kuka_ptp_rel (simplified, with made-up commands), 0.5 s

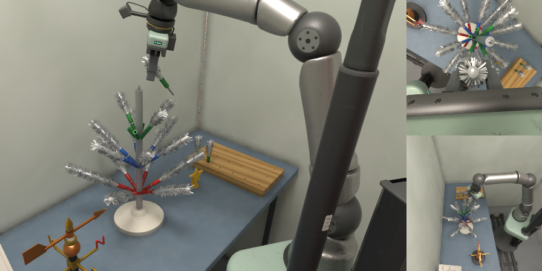R joints -33 14 7 73 -3 81 -38, 458 329 507, 18 12 -98, 96 -22 15, 31. Torso joints 548. Base. Camera -441 520 787, 83 -33 -45, -33 -94 8

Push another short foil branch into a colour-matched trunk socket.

PTP_REL {A1 -8.57, A2 15.44, A3 -1.20, A4 -16.55, A5 -2.73, A6 1.40, A7 6.66}
GRIP(27.2)
